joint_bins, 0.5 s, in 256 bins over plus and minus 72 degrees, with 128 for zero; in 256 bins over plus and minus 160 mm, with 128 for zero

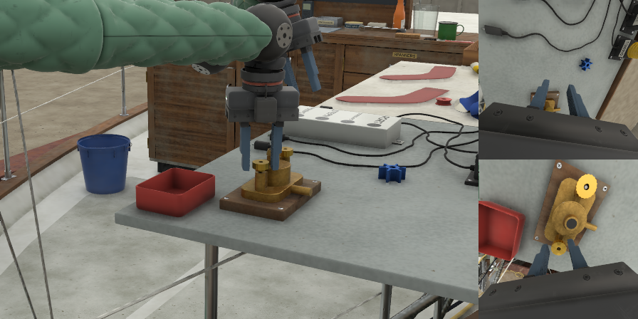R joints 73 35 -87 102 -104 85 -50, 744 -60 81, 0 0 -100, 89 45 0, 36. L joints 45 37 -46 116 -135 102 -48, 752 186 160, 36 -4 -93, 92 -19 36, 36. Torso joints 772. Camera 1071 -1118 424, -31 90 -29, 94 33 2

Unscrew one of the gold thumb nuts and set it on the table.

122 127 136 128 123 133 226 84 128 128 128 128 128 128 128 82 128
